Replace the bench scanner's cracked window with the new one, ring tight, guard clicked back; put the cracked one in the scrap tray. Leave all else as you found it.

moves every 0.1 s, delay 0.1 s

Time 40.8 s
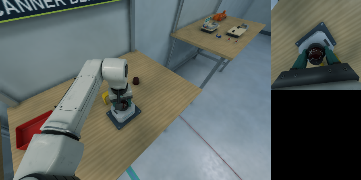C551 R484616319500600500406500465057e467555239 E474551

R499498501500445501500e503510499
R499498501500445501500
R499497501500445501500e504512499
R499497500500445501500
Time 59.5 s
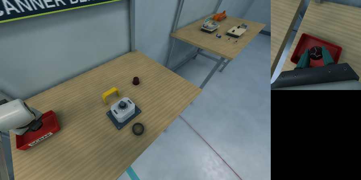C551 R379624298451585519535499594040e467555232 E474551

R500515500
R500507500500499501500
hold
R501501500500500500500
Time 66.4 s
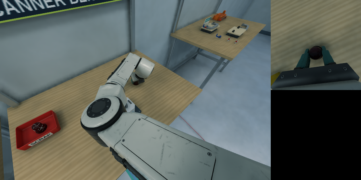C551 R500632380481586547592500538040e483561277 E474551

R500500500500500500490
R500500500500500500490
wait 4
R500490499
R499478498500499500500
R498464494500496500500
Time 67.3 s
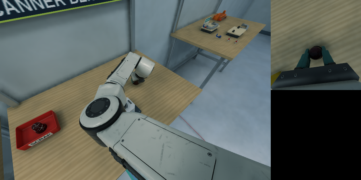C551 R500629379481586547592500539040e483560277 E474551

R496456488500494500500
R493457476499494500500
R489464464499493500500
R487472456500493500500e478481466
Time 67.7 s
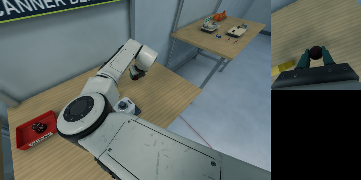C551 R498613372477586545589500546040e478552273 E474551

R486478452500494500500e479484461
R485482449499494500500
R485484449499494500500
R485488448500494500500
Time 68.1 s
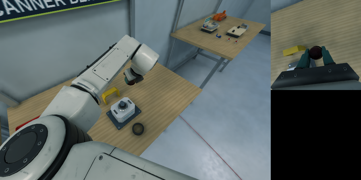C551 R492603352473586543584500554040e469545256 E474551

R485492448500494500500
R485498449499494500500
R487503453499494500500
R490505464500496500500
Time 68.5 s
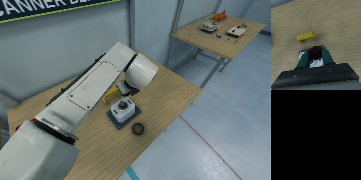C551 R486601330469586540579500561040e465543236 E474551

R494504476500497500500
R497503488
R499501495
R499500498
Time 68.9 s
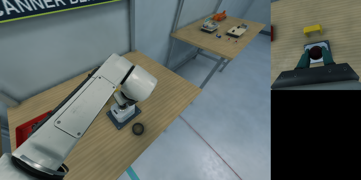C551 R484602321467586539577500564040e464544225 E474551

hold
hold
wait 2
R500508500
R500517500500500499500
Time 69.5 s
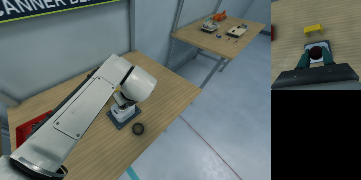C551 R483602321467586539577500564040e464544225 E474551

R500520499
R500518499
R500515500
R500511500
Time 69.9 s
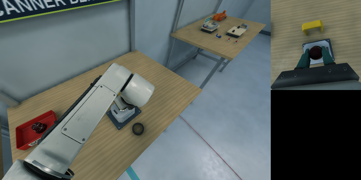C551 R483610321468586539577500564040e465548224 E474551

hold
R500501500
R500501500
hold
hold
R500501500500500500514
R500501500500500500513
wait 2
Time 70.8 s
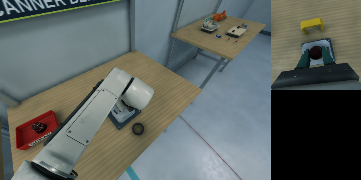C551 R483612321468586539577500564040e466550224 E474551

hold
hold
R501495499500500500525
R502487498
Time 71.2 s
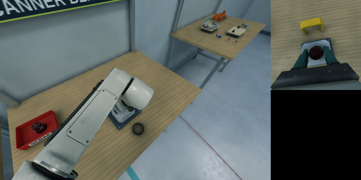C551 R483613321468586539577500564053e466550224 E474551

R502482497501497499500
R502483497501493496500
R504485495502485491500
R507485492503476486500
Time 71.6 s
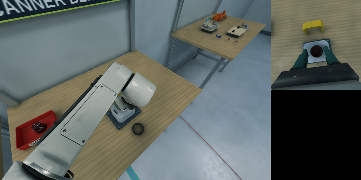C551 R484607320468587538574497567060e465548224 E474551

R512487487503470483500
R516492482503466482500
R518497478502464482500
R519500477502463483500
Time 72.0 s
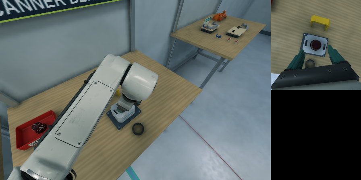C551 R489602314475592531538480590078e467554222 E474551

R519504478501462484500
R518509480500462485500e506515498
R515514482498462486500e503506499
R512518484497461487500e502503499
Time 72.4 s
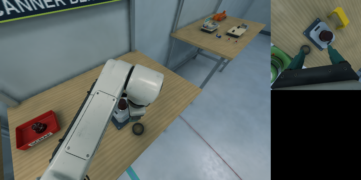C551 R496603305484596521480476595078e470563220 E474551

R510523487497461488500e505509499
R509527490497461490500e504509499
R508528491496462491500e508517500
R507526492495463492500e507515500
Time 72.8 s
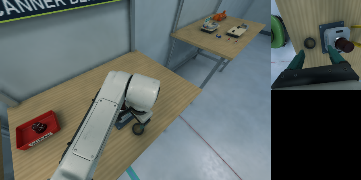C551 R501613300492599510428488568078e472567219 E474551

R506522493495469493500e505509501
R504516495496478496500e503506501
R503509497498487498500
R501504499499494499500
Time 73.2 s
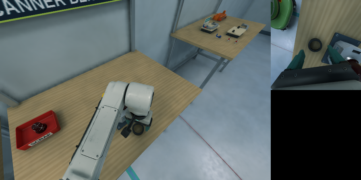C551 R503622297499600501405499530078e474571219 E474551

hold
R500500500
R501500500500500500500
hold
R500499500
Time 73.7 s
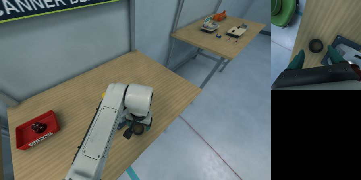C551 R504623296500600500403500525078e475573219 E474551

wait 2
R500500500
hold
R500501500
R500507500
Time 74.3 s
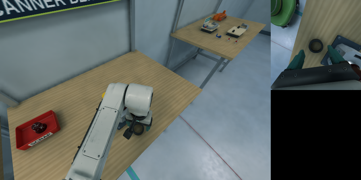C551 R504623296500600500403500525078e475573219 E474551

R500515500
R500520500
R501520500500500500493
R501517499
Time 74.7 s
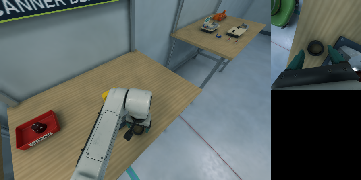C551 R504630297500600500403500525078e476575219 E474551

R500513500
R500507500
hold
R500500500
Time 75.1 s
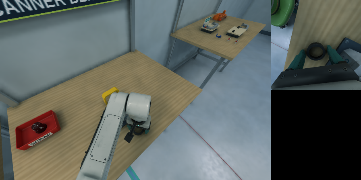C551 R504635296500600500403500525071e477577218 E474551

R500500500500500500460
R500500500500500500460
R500499500500500500460
R500499500500500500490
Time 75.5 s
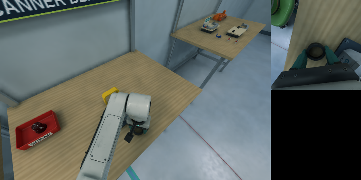C551 R504635297500600500403500525059e478577218 E474551

R500500500500500500490
R500500500500500500490
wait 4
R500491500500496500500
R500481500500490500500
R501470500500478500500e495492503
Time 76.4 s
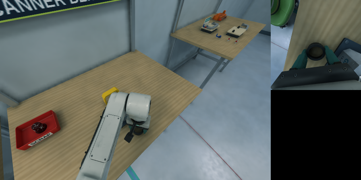C551 R504633297500600500403500523058e477577218 E474551

R500462500500465501500e486476506
R500456500500457501500e481466509
R500455500500455500500e479457510
R498457502500454499500e480454509
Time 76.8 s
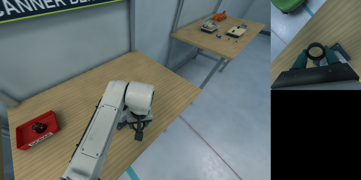C551 R504619297499600500403499478058e473569221 E474551

R495461506501453499500e486460510
R490470513501452500500e492477511
R484480520500453500500e495483516
R477491527500453499500e496484518
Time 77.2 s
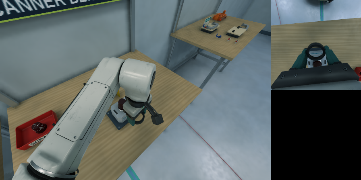C551 R501602299500600501439500421058e466553225 E474551

R472498532501453500500e498491519
R471503533501455500500e501501521
R474506531501459500500e503506521
R480506523500469501500
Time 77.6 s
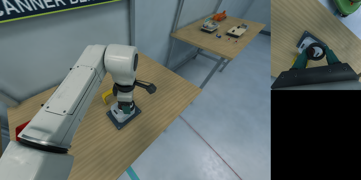C551 R491600312500600500502500400058e466550233 E474551

R487505515500479501500
R494504508501489500500
R497502503501495500500
hold
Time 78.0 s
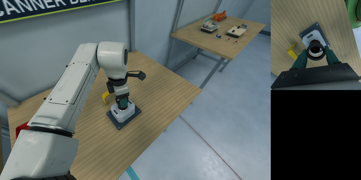C551 R485603319500600500535500407058e467552239 E474551

hold
hold
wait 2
R500506501
R499513501
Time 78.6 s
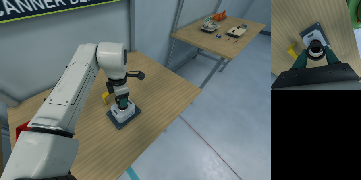C551 R484603319500600501537501407058e467552239 E474551

R500519501
R500522500
R500520500500500501500e502507500
R500515499
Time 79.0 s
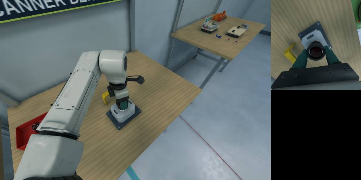C551 R484610320500600501537501407058e468556238 E474551

R500512500
R500510500
R501506500
R500501500
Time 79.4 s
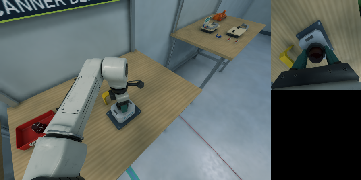C551 R484616320499600500537501407059e468558238 E474551

hold
hold
R500501500500523500500
R500501500500545500500e497490501
R500501500500555500500
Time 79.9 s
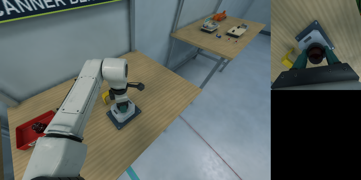C551 R484616320500600500516501401058e468558238 E474551

R500501500499556500500e496486502
R500501500499557500500
R500501500499557500500
R500501500499556501500e497488502
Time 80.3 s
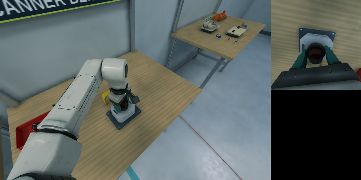C551 R484616320500600501439501421058e467553239 E474551

R500501499499556501500
R500501499499556501500e498489503
R500501499499556501500
R500501499499557501500e498489503
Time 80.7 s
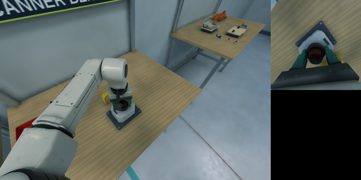C551 R484616320500600501401500489058e466549239 E474551

R499501499500557501500
R499501499500556501500e498489501
R499501499500556502500
R499501500500556502500
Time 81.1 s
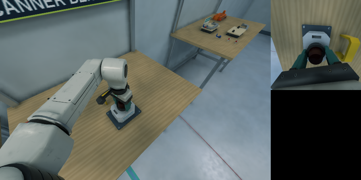C551 R484616320501600500424500565058e465545240 E474551

R499501500500557502500e499492502
R499501500500557501500
R499501500500556501500
R499501500500556501500e500504497
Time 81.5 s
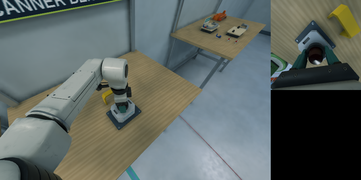C551 R484617320500600500496500600058e465542241 E474551

R499501500500556501500
R499501500500556501500
R499501500500557500500
R499501500500557500500
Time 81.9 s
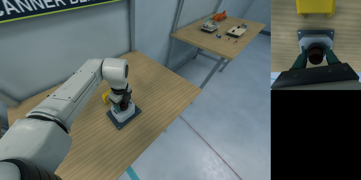C551 R484617320500600500570500571058e465542241 E474551

R499501501500553501500e499493501
R499501501500533501500
R499501501500513500500
hold
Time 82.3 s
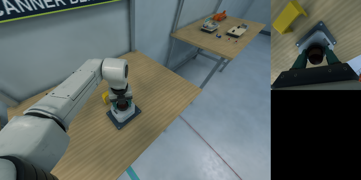C551 R484616320500600500598500519058e465540241 E474551

hold
R499501501500500501514
R499501501500500501509
hold
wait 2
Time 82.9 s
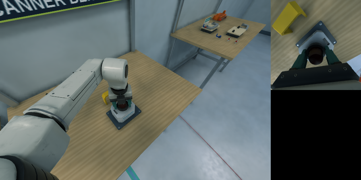C551 R484617320500600500598500518064e465540241 E474551

hold
R500499500500496500500
R500499500500477500500
R500499499501457500500
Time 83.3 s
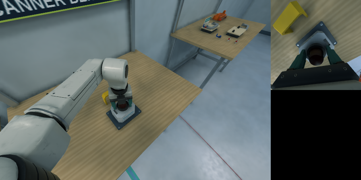C551 R484617320499600500597501524067e465540241 E474551

R500499499501447500500e501505499
R501499500500445500500
R501500501500445500500e501506501
R500500500501445500500
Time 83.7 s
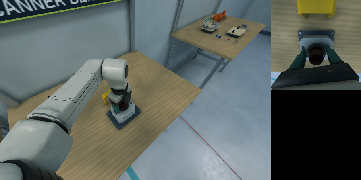C551 R484617320500600500553500585067e465543241 E474551

R500499499501445500500e501506499
R501499500500445500500
R500500500500445500500
R500500500500445500500e501507498
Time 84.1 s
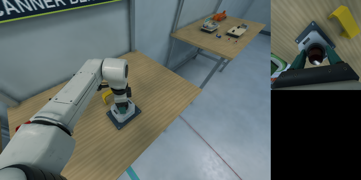C551 R484617320499600500476500597067e465546240 E474551

R500499499500445500500
R500499500501445500500
R500500500501445500500e502510498
R501500500500445500500
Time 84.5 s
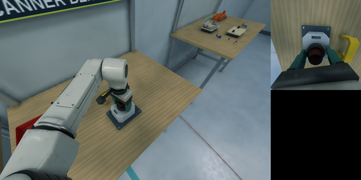C551 R484617320500600501413499549067e466550239 E474551

R500499500500445500500
R500500500500445500500e503510499
R500500500501445500500
R500499500500445500500
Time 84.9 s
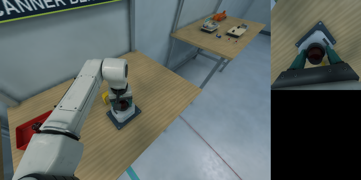C551 R484617320499600500404499471067e467554239 E474551

R501499500500444500500e503512499
R501500500500444500500
R500500500501445500500
R500499500501445500500e505513499
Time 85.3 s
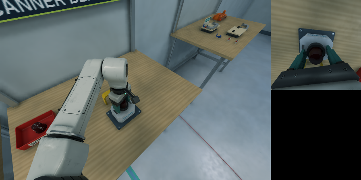C551 R484616320500600500455500411067e469559239 E474551

R500499499500445500500
R500500500500445500500e506513500
R500500500500445500500
R500499500501445500484e507515500
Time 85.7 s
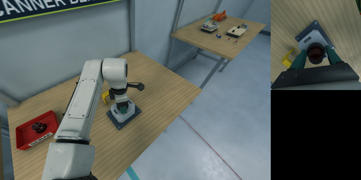C551 R484616320500600500534500406067e471566238 E474551

R501500500501445500500
R500500500500449500500
R500500500500467500500e505508502
hold
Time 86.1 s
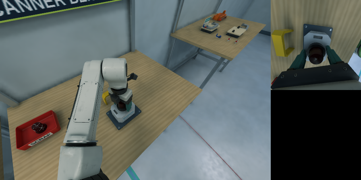C551 R484616320500600500589500454062e475573239 E474551

hold
R500499500500500501490
R500499500500500501490
R500499500500504500500
R499499500500523500500
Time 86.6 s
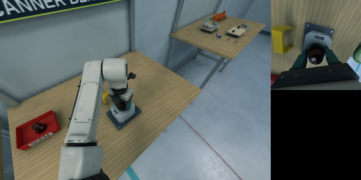C551 R484617320500600500591500458059e475573239 E474551

R499499500500543501500
R499499500500553501500e491483498
R500499500500555500500
R500499500500555500500e491482499
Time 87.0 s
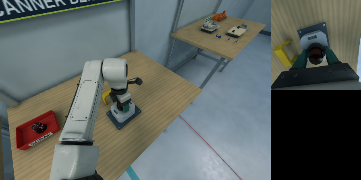C551 R484617320500600500550500414059e473569238 E474551

R500499500500555500500
R499499500500555500500
R499499500500555500500e494484500
R499499500500555501500
